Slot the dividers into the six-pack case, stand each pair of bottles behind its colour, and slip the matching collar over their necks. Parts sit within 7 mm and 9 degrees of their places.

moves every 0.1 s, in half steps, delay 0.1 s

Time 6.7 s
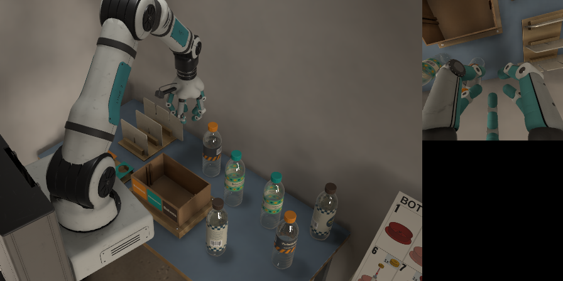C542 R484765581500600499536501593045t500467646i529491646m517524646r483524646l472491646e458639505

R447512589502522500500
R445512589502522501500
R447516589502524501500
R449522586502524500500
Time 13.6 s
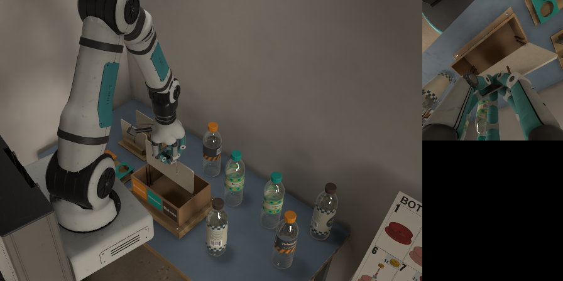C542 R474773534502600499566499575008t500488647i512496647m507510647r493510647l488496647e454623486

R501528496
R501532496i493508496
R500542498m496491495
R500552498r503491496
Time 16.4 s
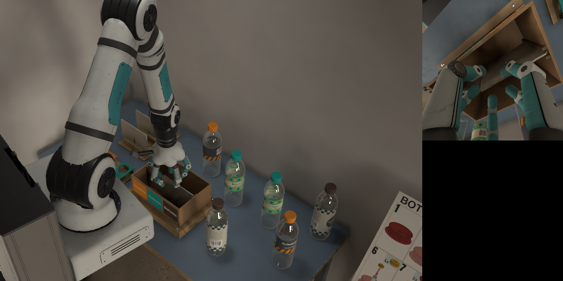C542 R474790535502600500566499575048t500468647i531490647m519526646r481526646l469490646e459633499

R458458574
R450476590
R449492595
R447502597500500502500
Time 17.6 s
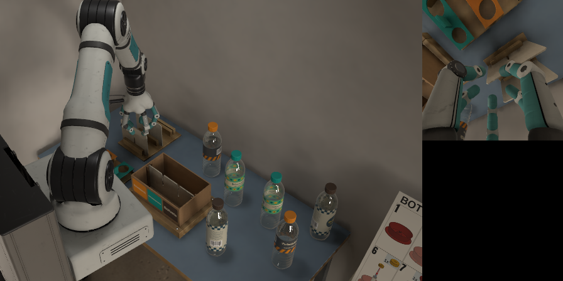C542 R445788589500600499566500575048t500468647i530490647m519526646r481526646l469490646e441652518

hold
hold
hold
R501510498t500503500i497501500m499498500r502498500l502500500
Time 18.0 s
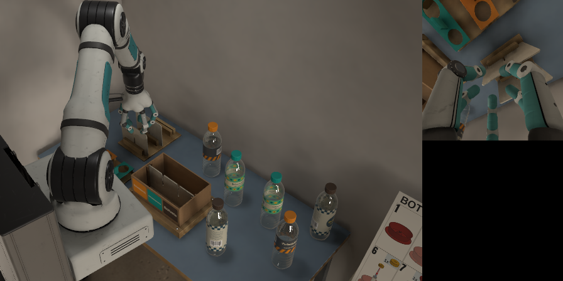C542 R445788589500600500566500575048t500468647i530490647m519526646r481526646l469490646e441652518

R501522498t500506500i494502500m497496500r504495500l505501500
R501528498t500509500i491503500m495493500r506493500l508502500
R500528498t500511500i490504500m493491500r507491500l510503500
R499524496t500511500i489504500m493491500r507490500l511504500
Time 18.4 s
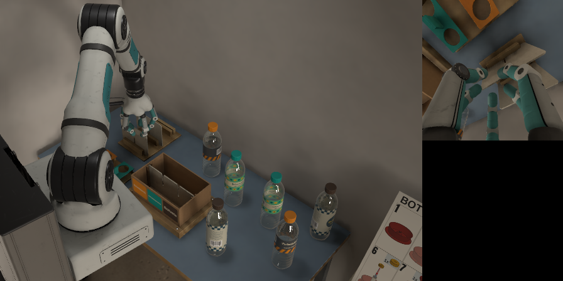C542 R445794590500600500566500575032t500477647i523492647m515520647r486520647l476492646e441656520

R499518496t500511500i489504500m493491500r507490500l511504500
Rt500505500i494502500m497496500r503495500l510503500
R500500498t500504500i495502500m497496500r503495500l505502500
Rt500502499i497501498m498498499r502497498l502501499
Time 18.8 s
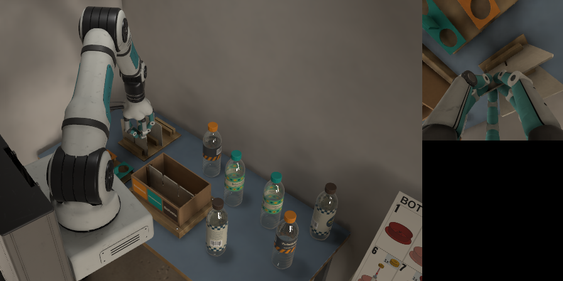C542 R445796589500600500566500575014t500486647i514495647m510513647r491513647l486495647e441657521

Rt500507496i490503493m494492494r507491493l508503494
Rt500511493i483506488m490486489r511485488l515505489
Rt500512492i482507487m489484488r511484487l517506488
Rt500505497i491504495m495492495r506491494l508504495
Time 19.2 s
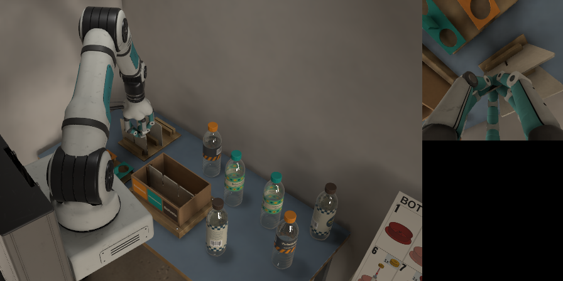C542 R445796589500600500566500575005t500491644i510496645m507510644r494510645l489495644e441657521

Rt500499501i498501500m500499500r501498500l500501500
Rt500498501i499502500
Rm499499499r501497499
R500496498l501502499
R500484498
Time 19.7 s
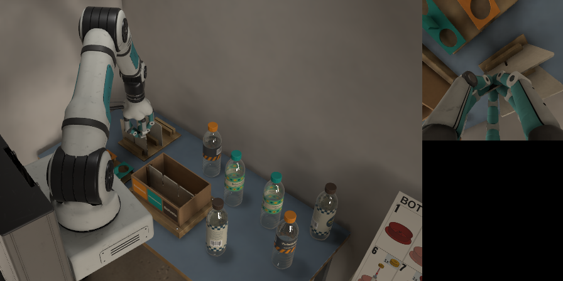C542 R445796589500600500566500575009t500488645i512495646m508511646r493511646l488495645e441657521

R500470498
R501448496
R502432493500498500500t500501500i497502498
R509426486500486500500
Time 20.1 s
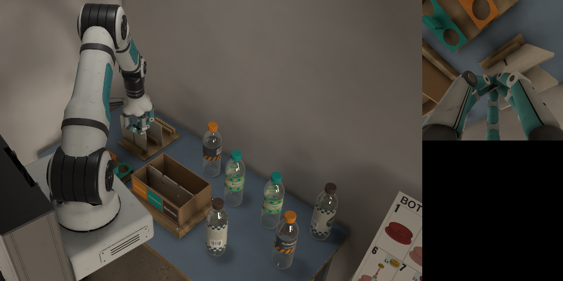C542 R445789589500600500566500575009t500488645i512495646m508511645r493511646l488495645e441651517

R515430478500472500500
R522442470498466500500
R526454465498464500500
R531464460500462500500
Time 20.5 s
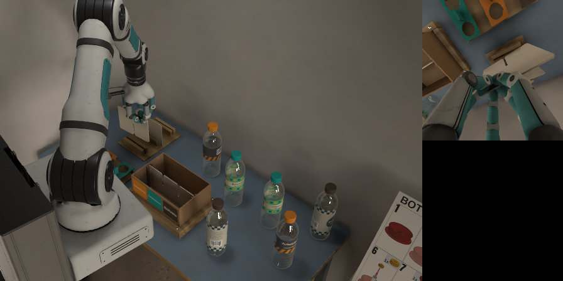C542 R449775584500600500550500587009t500489646i511495646m508511645r493511646l488495645e443641510

R532470455500462500500
R534476453500462500500
R534480453500462500500
R536482452500464498500
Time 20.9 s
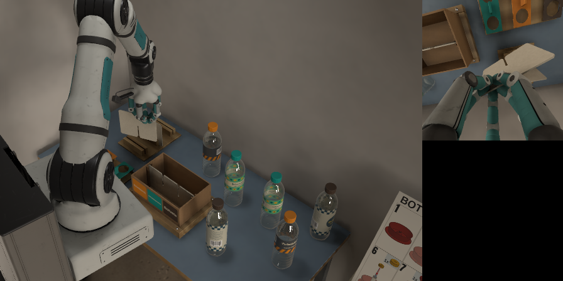C542 R456770575500600500523500597009t500489646i511495646m508511645r493511646l488495645e446634503

R537486450500464498500
R537490450498462500500
R537490450498462500500
R537490450500462500500
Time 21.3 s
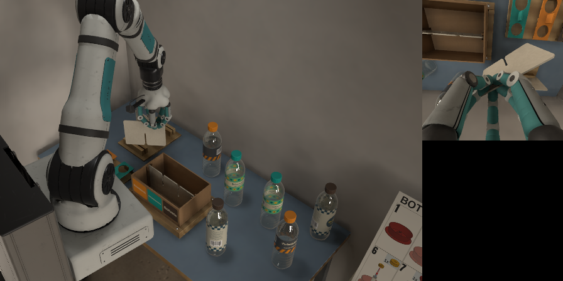C542 R464767565500600500495500600009t500489646i511495646m508511645r493511646l488495645e450629497

R537490450500462498500
R535492450500464498500
R535492450500464500500
R537492450500462500500
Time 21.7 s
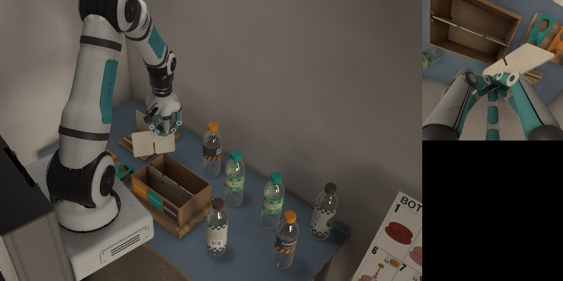C542 R472766555500600500468500595009t500489646i511495646m508511645r493511646l488495645e453625490

R538492452500462500500
R537494450500462498500
R537496448500462498500
R537500448500464500500
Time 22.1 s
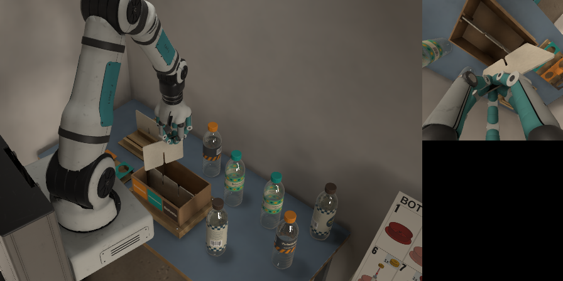C542 R480765545500600500442500582009t500489646i511495646m508511645r493511646l488495645e455622484

R537506450500466500500
R531516458498476499500
R522522470498486499500
R510516483500494500500
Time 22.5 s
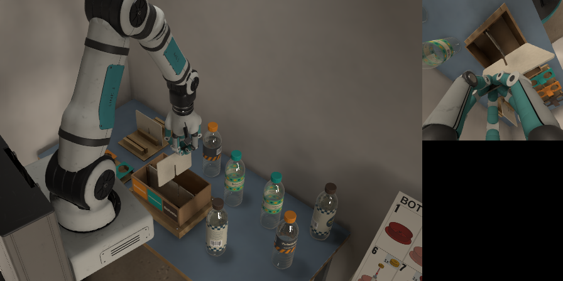C542 R487767535500600500426500568009t500489646i511495646m508511645r493511646l488495645e459622483

hold
hold
hold
hold
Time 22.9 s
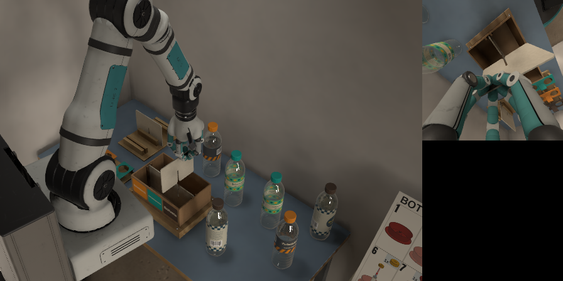C542 R488769534500600500425500566009t500489646i511495646m508511645r493511646l488495645e460622483

R502508500500496502500
R504520499503494503500
R504526499
R501526498
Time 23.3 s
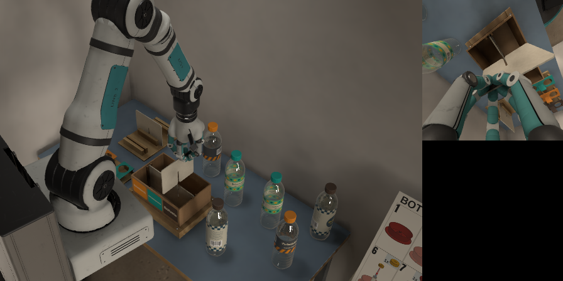C542 R488772535498600501424498565009t500489646i511495646m508511645r493511646l488495645e462624485

R499528496
R499532496
R500540498
R500550498
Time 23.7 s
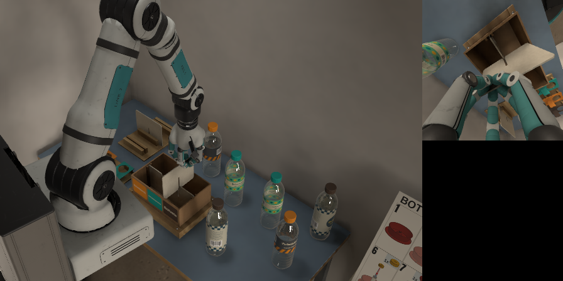C542 R489779535498600501424498565009t500489646i511495646m508511645r493511646l488495645e465629490

R499556496
R499556496
R499552496
R500546498
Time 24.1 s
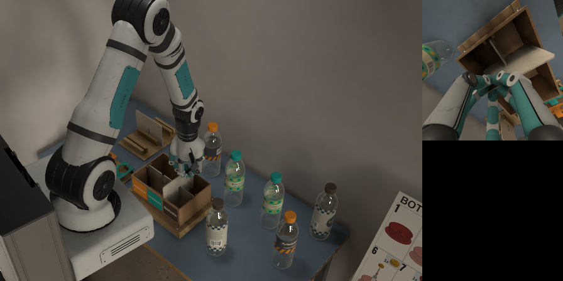C542 R488791535498600501424498564009t500489646i511495646m508511645r493511646l488495645e469636498

R500534498
R499522496
R499510496
Rl501502499
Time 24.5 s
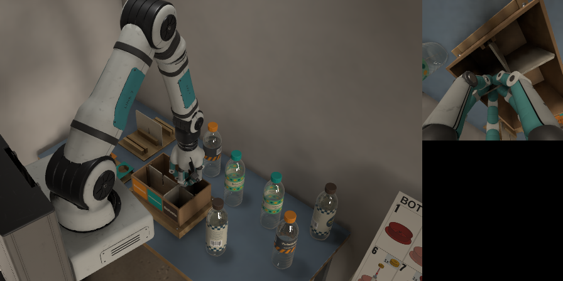C542 R488797535499600501424498565009t500489646i511495646m508511645r493511646l488495645e471640501

hold
hold
Rt500500499i498502499m499498499r501498498l500501500
R500498498t500496500i503500500m502501500r498501499l497500500
Rt500492501i507499501m504505501r495505500l493499501
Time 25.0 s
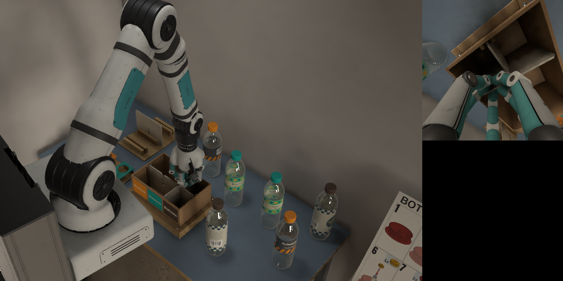C542 R488798535499600501424498564009t500488645i511495646m508512645r493511646l488495645e470640501

R500494498t500491502i509498501m505506501r495506501l491499502
R501486496t500493501i509498501r495506501l490499502
R501480496i507498501l490498503
R500476498i503499500r499501500l493498502
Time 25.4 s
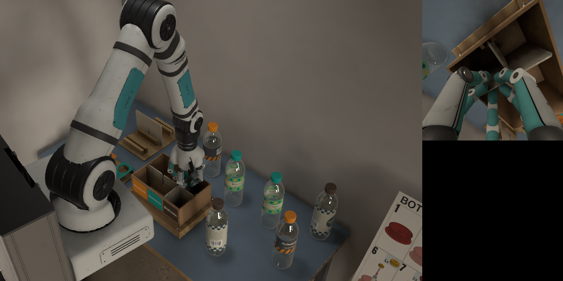C542 R488796535499600501424498564025t500479647i520493646m512517646r488517646l481494646e470638499

R500478498i500500501l498499501
R500486498i499501500l501500500
Rl503501499
hold
